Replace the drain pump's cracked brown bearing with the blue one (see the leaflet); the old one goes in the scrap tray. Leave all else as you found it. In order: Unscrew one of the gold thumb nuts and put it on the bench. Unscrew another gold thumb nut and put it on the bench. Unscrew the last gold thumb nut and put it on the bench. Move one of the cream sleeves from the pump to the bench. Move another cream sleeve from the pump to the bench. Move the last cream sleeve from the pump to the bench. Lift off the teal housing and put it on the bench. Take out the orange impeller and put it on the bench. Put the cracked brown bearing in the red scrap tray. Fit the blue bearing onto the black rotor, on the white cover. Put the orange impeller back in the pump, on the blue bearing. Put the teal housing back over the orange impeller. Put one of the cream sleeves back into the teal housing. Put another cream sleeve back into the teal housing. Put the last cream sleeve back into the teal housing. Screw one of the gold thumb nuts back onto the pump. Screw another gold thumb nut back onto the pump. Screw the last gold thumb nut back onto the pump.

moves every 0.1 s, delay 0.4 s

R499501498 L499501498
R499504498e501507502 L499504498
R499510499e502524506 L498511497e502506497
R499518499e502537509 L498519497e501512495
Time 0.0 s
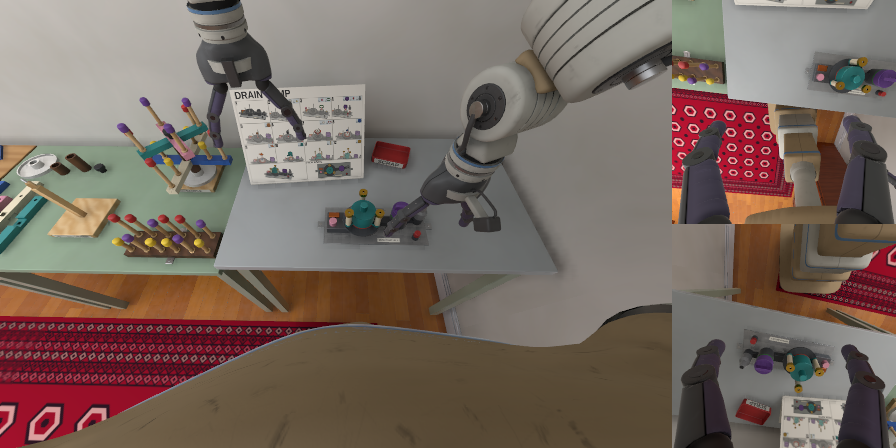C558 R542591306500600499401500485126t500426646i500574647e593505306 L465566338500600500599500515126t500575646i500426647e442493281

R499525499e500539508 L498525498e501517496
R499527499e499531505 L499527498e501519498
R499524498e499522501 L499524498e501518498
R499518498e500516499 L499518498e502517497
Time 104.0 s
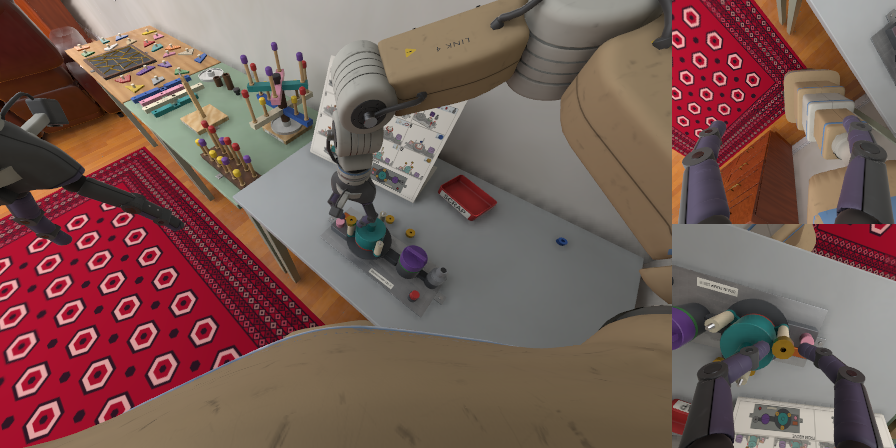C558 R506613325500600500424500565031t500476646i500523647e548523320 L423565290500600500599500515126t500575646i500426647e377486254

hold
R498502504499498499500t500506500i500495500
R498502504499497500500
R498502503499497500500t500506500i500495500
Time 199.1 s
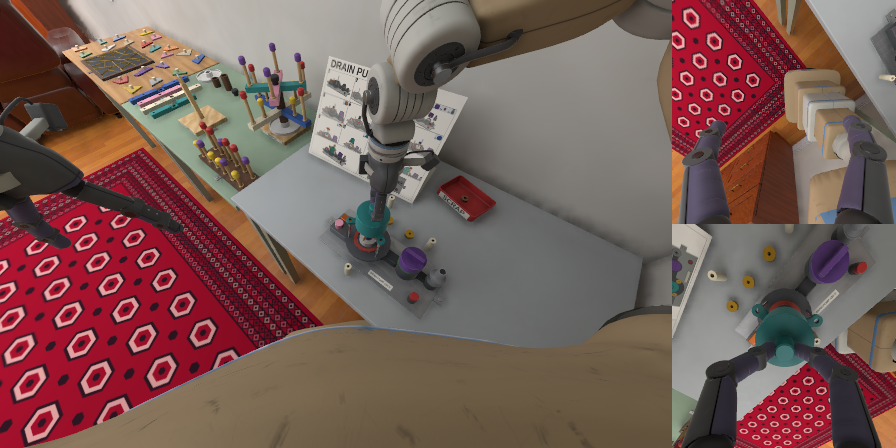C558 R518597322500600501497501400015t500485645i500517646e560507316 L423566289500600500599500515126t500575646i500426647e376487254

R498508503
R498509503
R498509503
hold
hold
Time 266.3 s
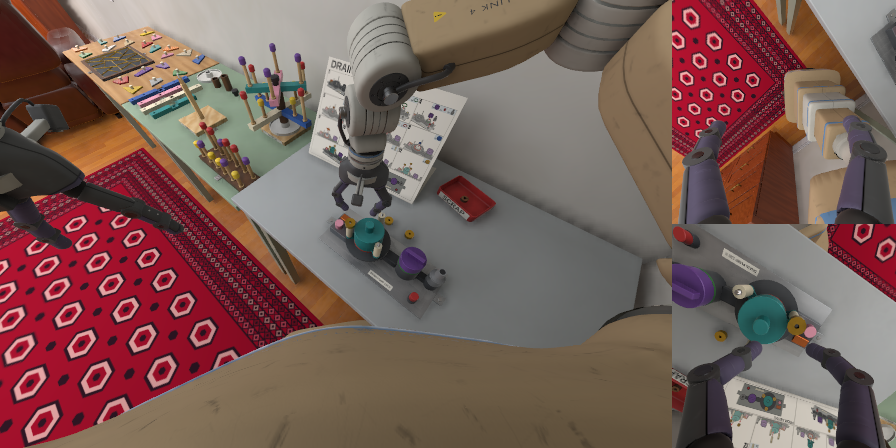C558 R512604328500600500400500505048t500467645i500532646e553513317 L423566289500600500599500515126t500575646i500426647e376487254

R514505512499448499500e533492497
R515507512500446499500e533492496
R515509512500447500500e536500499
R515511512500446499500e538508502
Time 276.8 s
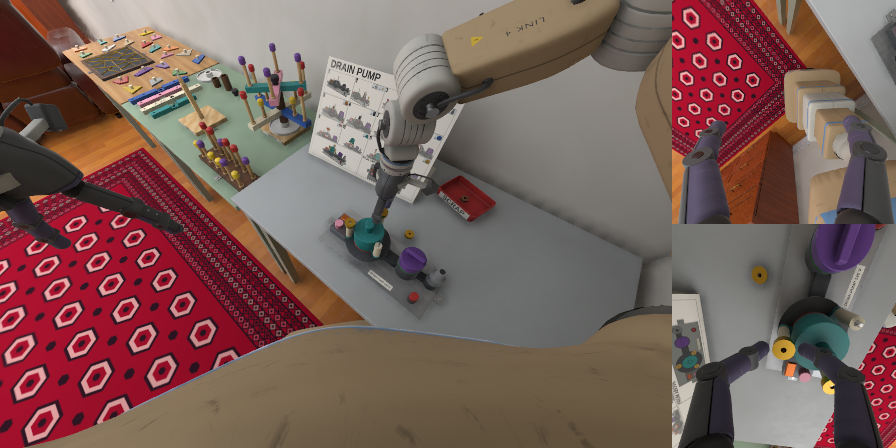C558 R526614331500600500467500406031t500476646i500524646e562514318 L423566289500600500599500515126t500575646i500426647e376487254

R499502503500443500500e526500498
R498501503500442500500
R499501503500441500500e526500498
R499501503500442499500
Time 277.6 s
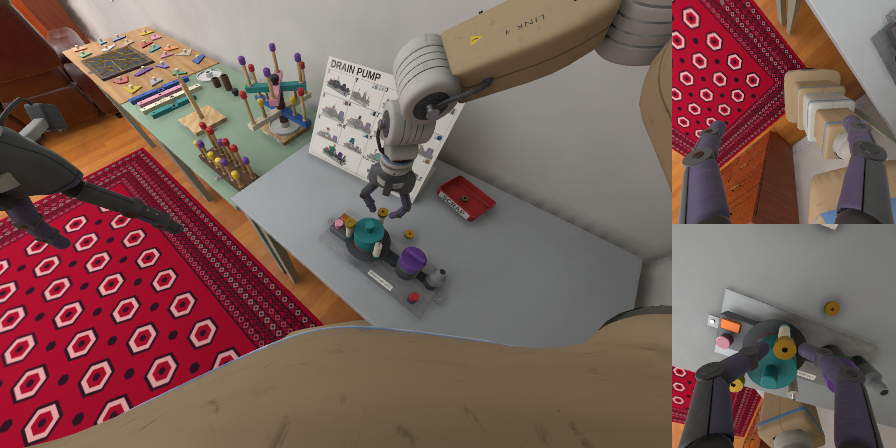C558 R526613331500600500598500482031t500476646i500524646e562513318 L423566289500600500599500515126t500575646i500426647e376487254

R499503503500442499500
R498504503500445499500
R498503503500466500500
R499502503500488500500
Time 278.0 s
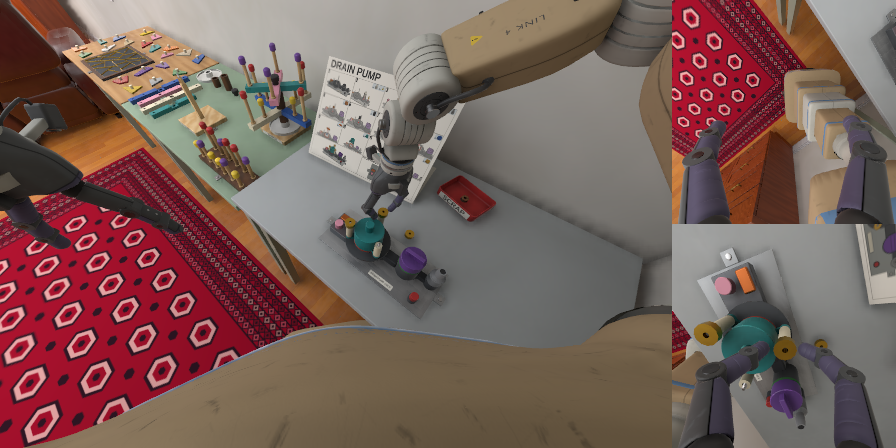C558 R526613331500600500577500564031t500476646i500524646e561512318 L423566289500600500599500515126t500575646i500426647e376487253

hold
hold
R499500504500501500500t500504500i500495500
R499499504500502500500
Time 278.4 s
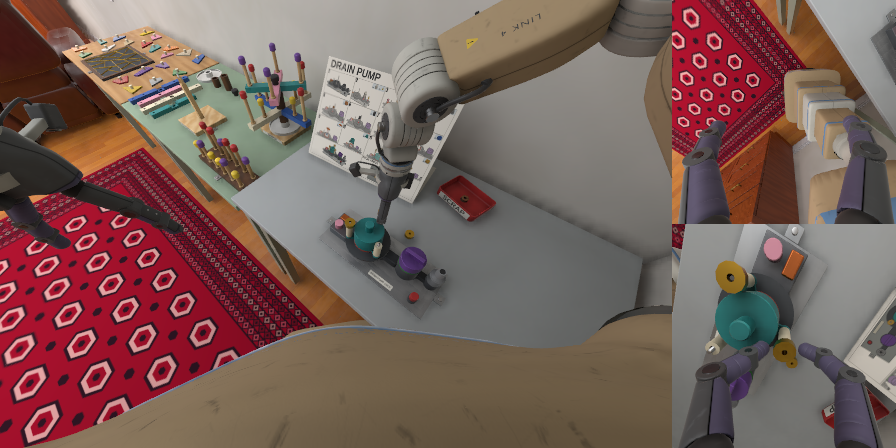C558 R526614331500600500524500597031t500476646i500524646e560511317 L423566289500600500599500515126t500575646i500426647e376487254

R499500503500503500500t500504500
R499501503500504499500t500504500i500496500
R499501503500505499500t500504500
R499501503500510500500t500504498i500492497
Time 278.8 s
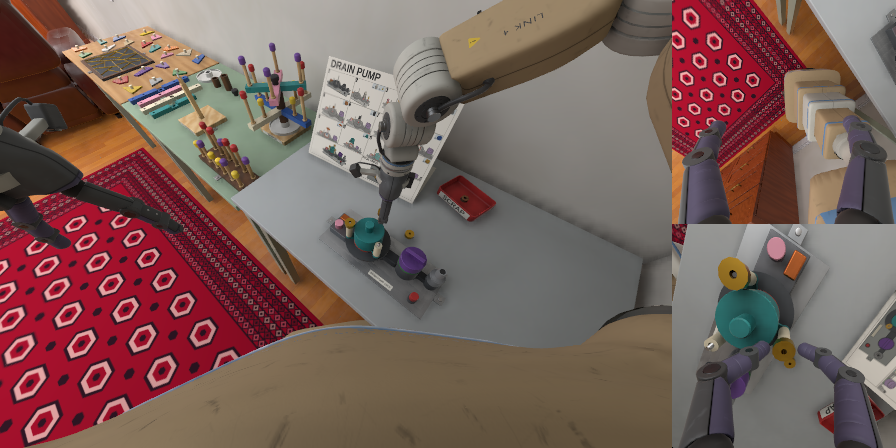C558 R526614331500600500525500597026t500478646i500521646e560511317 L423566289500600500599500515126t500575646i500426647e376487254

R499502503500528500500t500510496i500483493
R499502503499547500500t500515494i500477490
R498501503499556500500
R498501503500558499500t500515494i500478490e527504500
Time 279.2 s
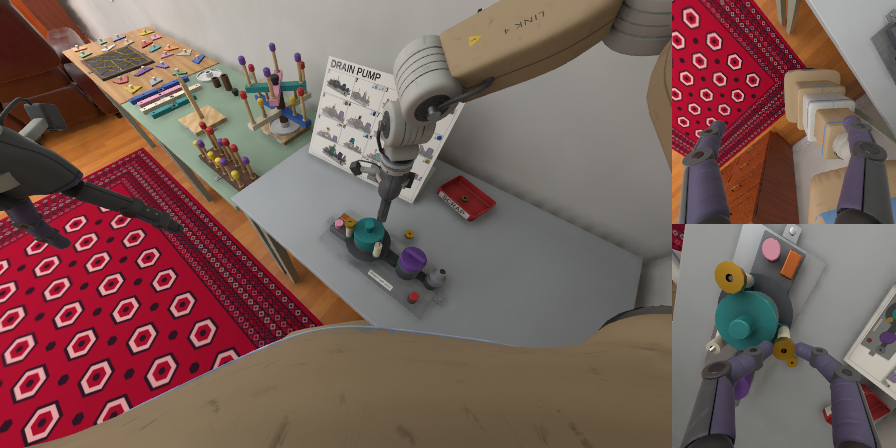C558 R526613331500600500534500594021t500481646i500518647e561511317 L423566289500600500599500515126t500575646i500426647e376487254

R498501503500558499500
R498501503500558500500
R499501503500557500500
R499501503500557499500
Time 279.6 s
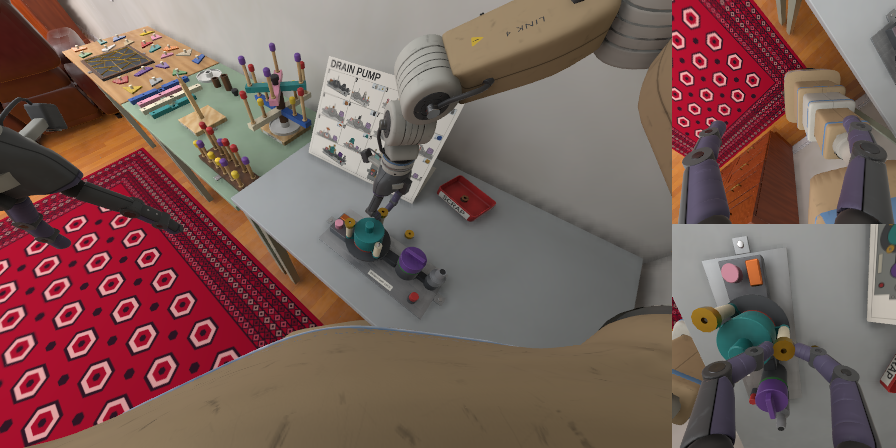C558 R526614331500600500590500544018t500482645i500517646e562514318 L423566289500600500599500515126t500575646i500426647e376487253

R498501503500557499500e527505499
R498501504500557500500
R499501503500558500500
R499501503500558500500
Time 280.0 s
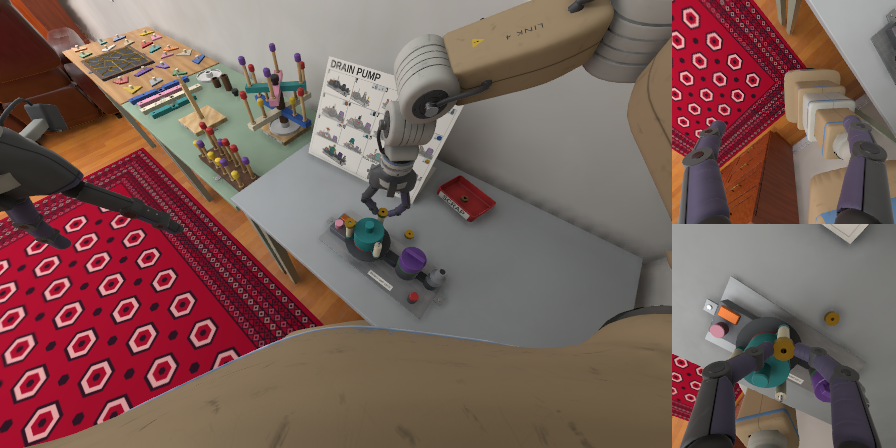C558 R526614331500600500592500461018t500482645i500517646e564518320 L423566289500600500599500515126t500575646i500426647e376487254

R499501504500558499500e527505498
R499501504500558499500e525501497
R499501503500557500500e525499497
R499501503500558500500
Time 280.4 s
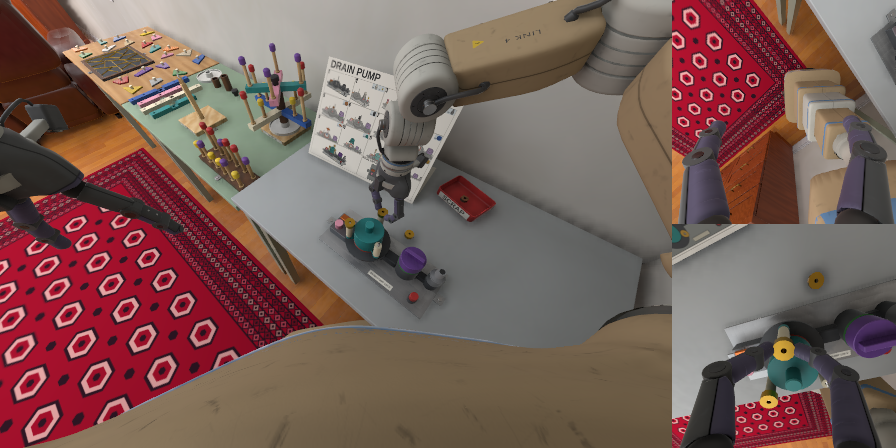C558 R526614331500600500531500405018t500482645i500517646e566522320 L423566289500600500599500515126t500575646i500426647e376487254

R499501504500557500500e525500497
R499501504500558500500e524496496
R499501503500557500500e525500497
R499501503499558500500e525500497
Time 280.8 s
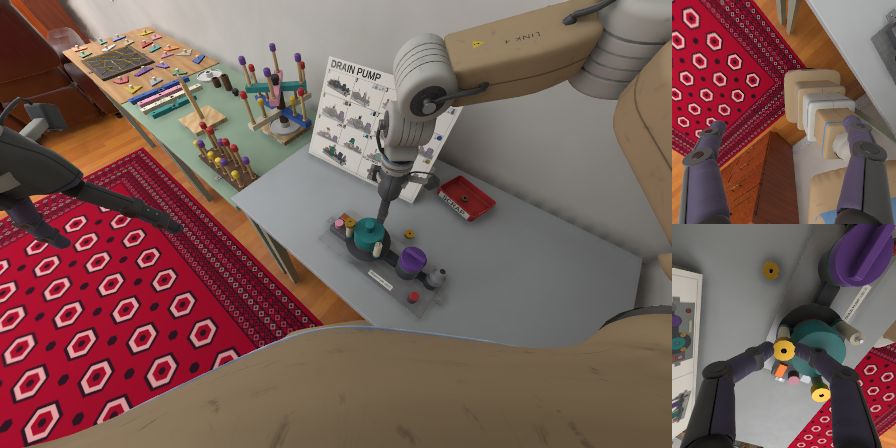C558 R526614331500600500448500415018t500482645i500517646e566523321 L423566289500600500599500515126t500575646i500426647e376487254

R499501503499559500500e525497496
R498501503500557500500
R498501503500558500500e525499497
R499501503500558500500
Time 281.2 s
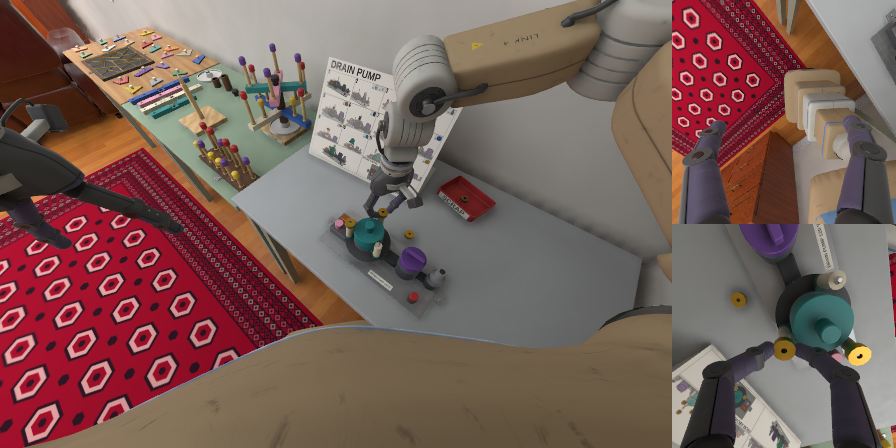C558 R526614331500600500401500484018t500483645i500517646e566522321 L423566289500600500599500515126t500575646i500426647e376487254

R499501503500557500500e526502497
R499501503500554500500
R498501503500534500500
hold
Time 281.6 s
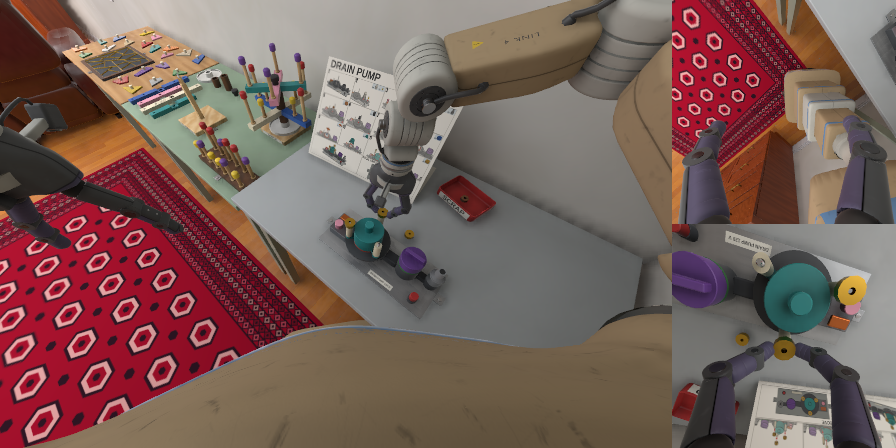C558 R526614331500600500423500564018t500482645i500517646e566523321 L423566289500600500599500515126t500575646i500426647e376487254

hold
hold
R499501503500498499500t500507497i500488496
R499501503500493499500t500499500i500499500
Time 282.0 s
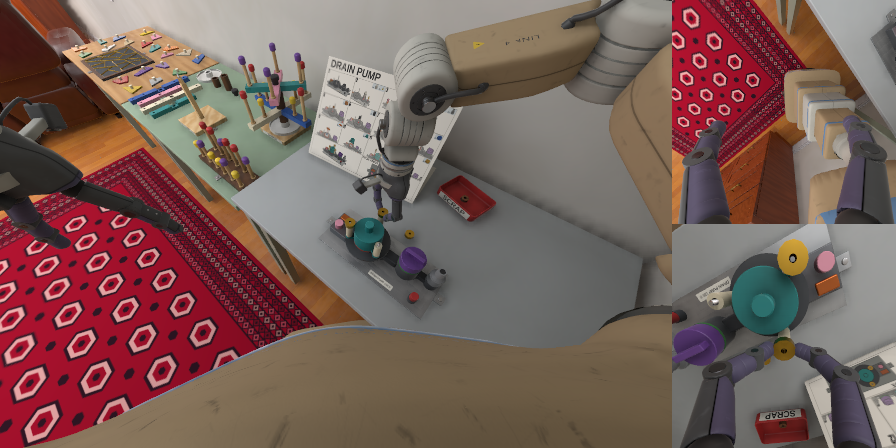C558 R526614331500600500465500594018t500482645i500517646e566524321 L423566289500600500599500515126t500575646i500426647e376487254

R498500503499474500500t500498500i500502500
R498499503499453500500t500496500i500504500
R499499503500444500500e523489495
R498501502500441499500
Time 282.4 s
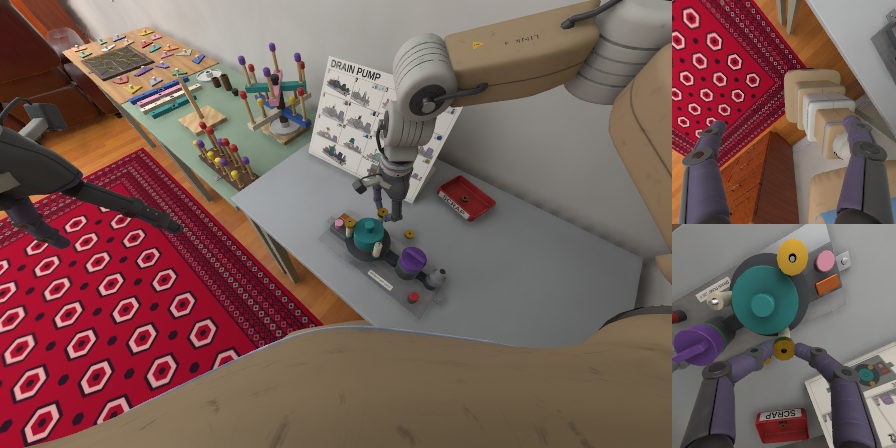C558 R526614331500600500461500592020t500481645i500518646e566523321 L423566289500600500599500515126t500575646i500426647e376487254

R498501502500441499500i500502500
R498502503500441500500t500499500i500502500
R499501503500441500500e523490495
R499501503500442499500t500499501
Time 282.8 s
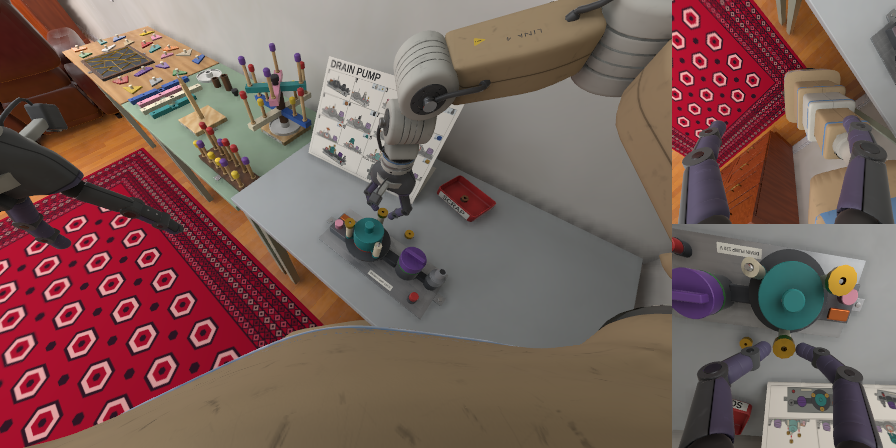C558 R526613331500600500408500539027t500477645i500521646e565520320 L423566289500600500599500515126t500575646i500426647e376487254

R499501502500442499500t500499501
R499501503500443500500i500501501e521490495
R498502503499441500500
R498501503500442499500i500501500
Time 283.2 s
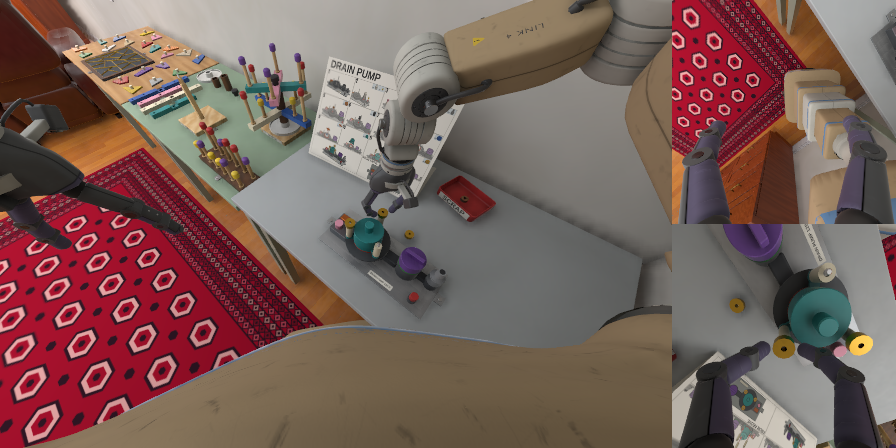C558 R526613331500600500411500454030t500476645i500523646e564517319 L423566289500600500599500515126t500575646i500426647e376487254

R499501503500442499500
R499501503500441500500e524496497
R499501503500442500500e526500498
R499502503500443500500
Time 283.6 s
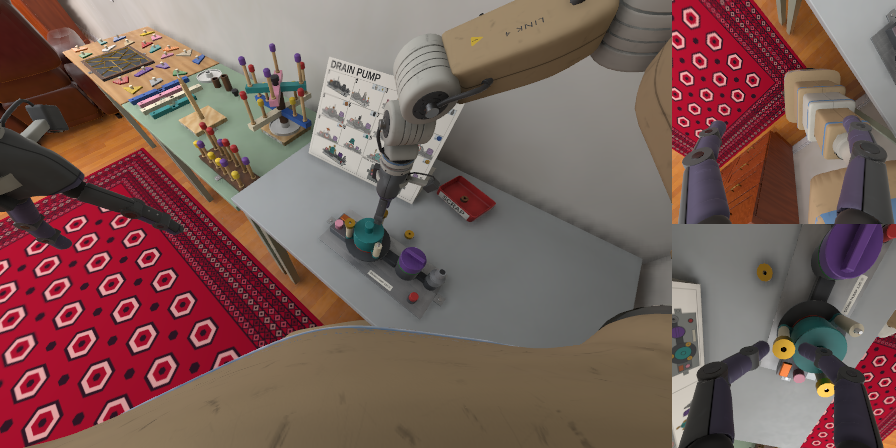C558 R526613331500600500477500403032t500476646i500524647e562514318 L423566289500600500599500515126t500575646i500426647e376487254

R499502503500442500500e524499498
R499501503500442499500e526501499
R499501503500442499500
R498501503500442500500e525497497
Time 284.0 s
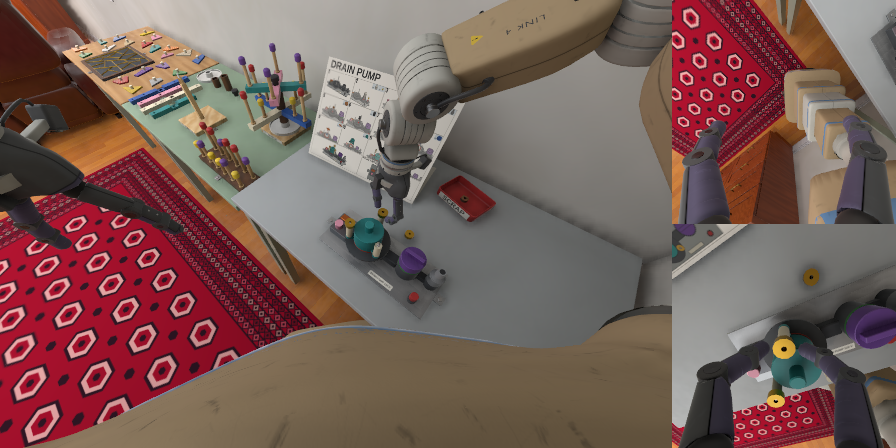C558 R526613331500600500560500420032t500476646i500524646e562513318 L423566289500600500599500515126t500575646i500426647e376487254

R498501503500442500500
R499502503500441500500e525498498
R500501503500442500500e527501499
R499502504500443500500
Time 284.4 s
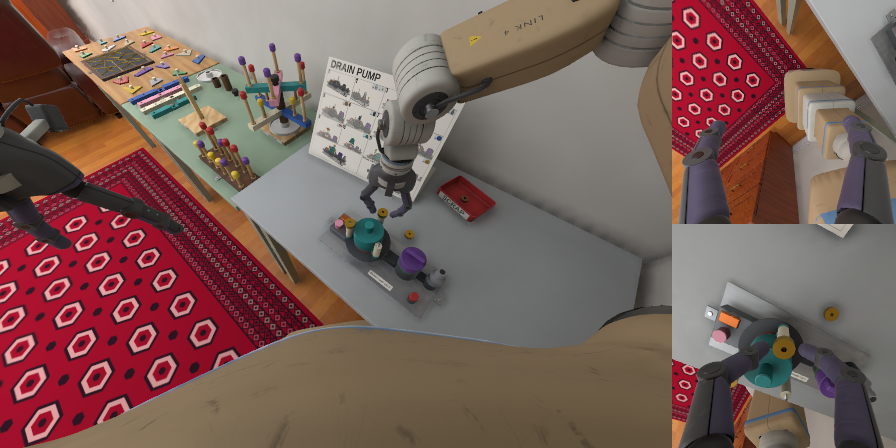C558 R526613331500600500600500493032t500476646i500524646e562513318 L423566289500600500599500515126t500575646i500426647e376487254

R499503503500442500500
R499504503500444499500
R498503503500466499500
R498502503500488500500
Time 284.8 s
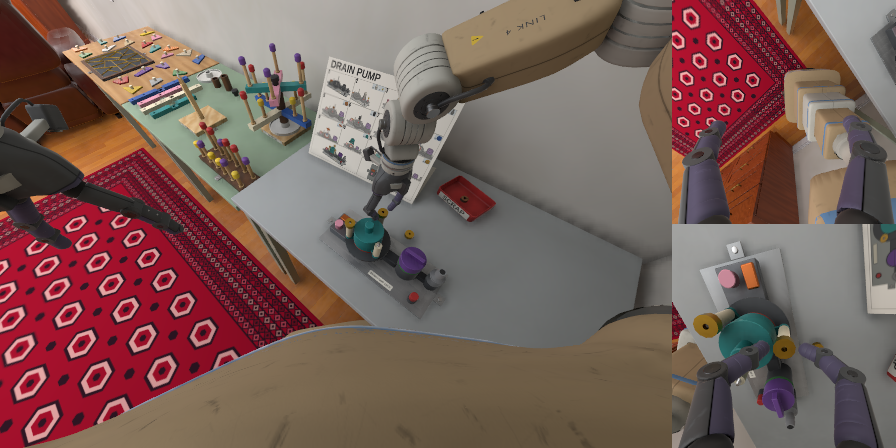C558 R526613331500600500570501572032t500476646i500524646e562513318 L423566289500600500599500515126t500575646i500426647e376487254

R499501503500498500500
hold
hold
R498501503500502500500t500505500i500496500
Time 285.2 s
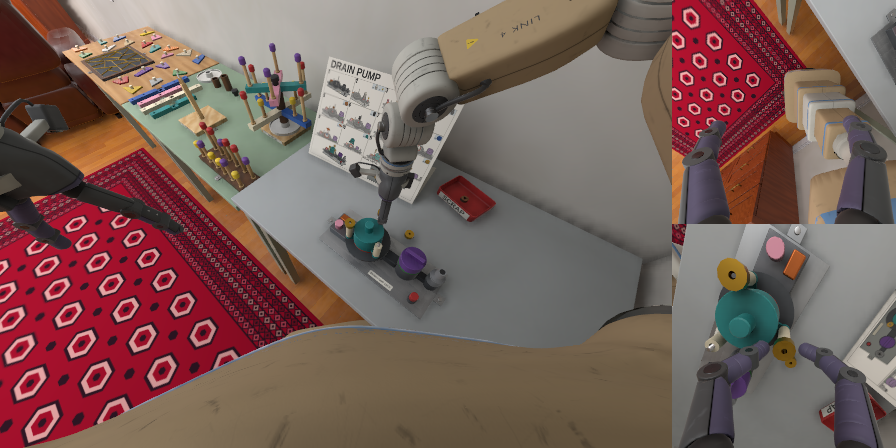C558 R526614331500600500524500597032t500476646i500524646e560512318 L423566289500600500599500515126t500575646i500426647e376487254

R498501503501503500500
Rt500505500i500496500
R499501503500503500500t500504500i500496500
R499501503500505500500i500496500
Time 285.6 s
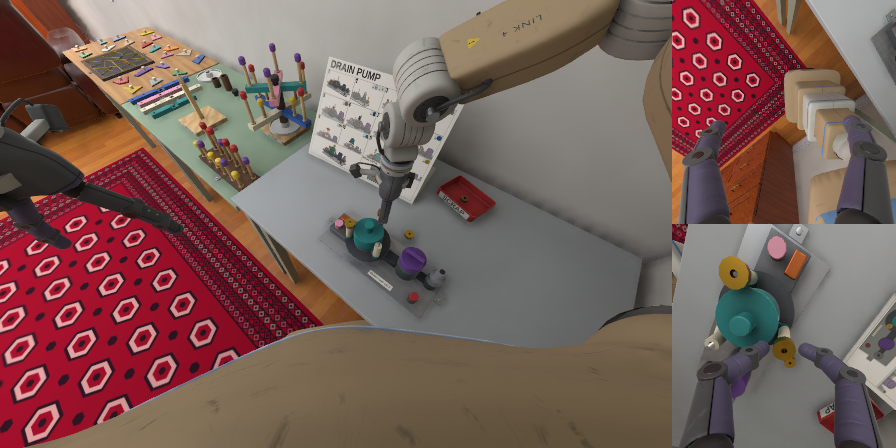C558 R526614331500600500524500597030t500477646i500524646e561512318 L423566289500600500599500515126t500575646i500426647e376487254

R499501503500511499500t500506498i500492498
R499501503500528499500t500512495i500484494
R499502504500547500500t500517493i500477490
R499502504500556500500t500516493i500478490
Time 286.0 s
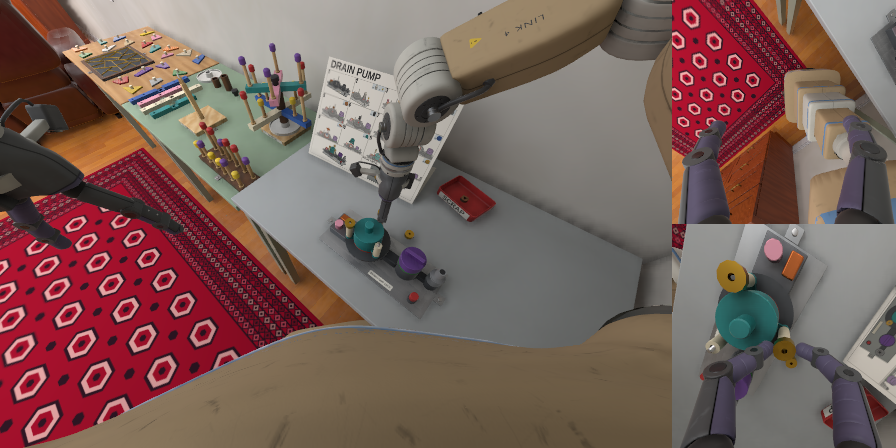C558 R526614331499600501530500596022t500481647i500520647e561512318 L423566289500600500599500515126t500575646i500426647e376487254

R499501503500557500500t500517493i500477490
R499501503500559500500e529504499
R499501503500557500500
R499501503500558500500
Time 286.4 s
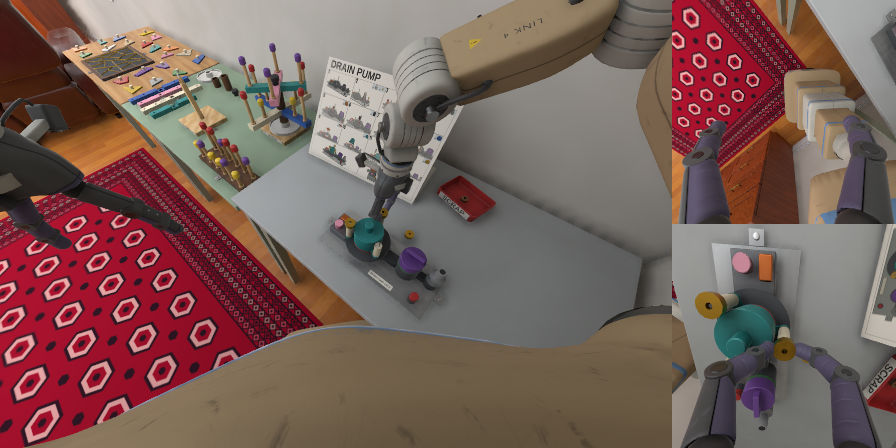C558 R526614331500600500578500563018t500483646i500518646e562515319 L423566289500600500599500515126t500575646i500426647e376487254

R499501503500558500500
R499501503500558500500
R499501503500557500500
R498501503500558500500e527504498
